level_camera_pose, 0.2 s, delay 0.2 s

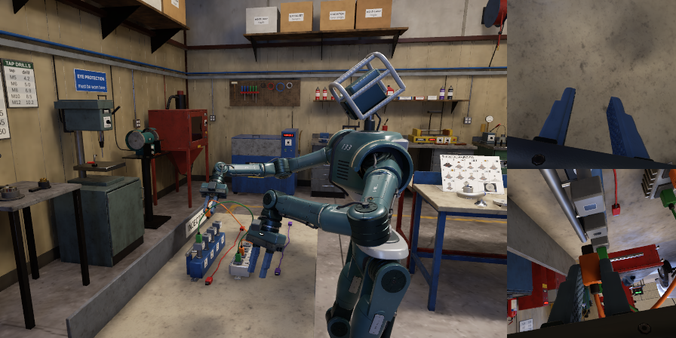R -183 428 1286, -16 65 -75, 98 1 -20, 19. L 11 476 876, -26 93 -27, -73 0 69, 35. Base. Camera 628, 0 20 98, 100 0 0
R454607572484565425598501480019 L503619469474593473427500569035 B500500500

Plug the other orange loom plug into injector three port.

R457614573485565425598500480000
